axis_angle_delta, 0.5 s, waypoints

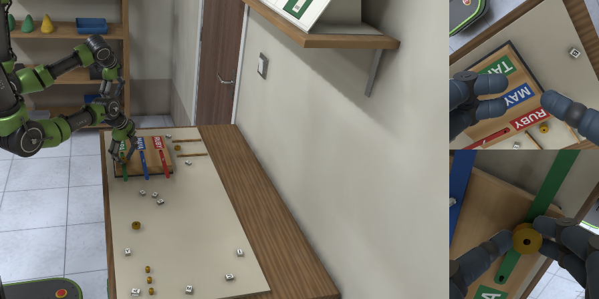R 433 128 80, 0 0 -100, -86 -51 0, 18, tips 0 -18 145, 12 17 146, -12 19 146. L 413 364 217, 3 -1 -100, 61 79 1, 26, tips 0 22 129, 12 -21 131, -12 -21 131. Base. Camera 344 -1264 957, 28 82 -51, 96 -27 10

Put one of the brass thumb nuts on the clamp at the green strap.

right position: -0.2 -0.1 0.0; rotation: 0.00 0.00 -1.00 63.1; gripper: 0.3; thumb: 0.0 1.2 -0.5; index: 0.0 -0.8 -0.3; middle: 0.0 -1.1 -0.4
left position: 0.0 0.0 0.0; gripper: 2.6; thumb: 0.0 0.1 0.0; index: 0.0 0.0 0.0; middle: 0.0 0.0 0.0
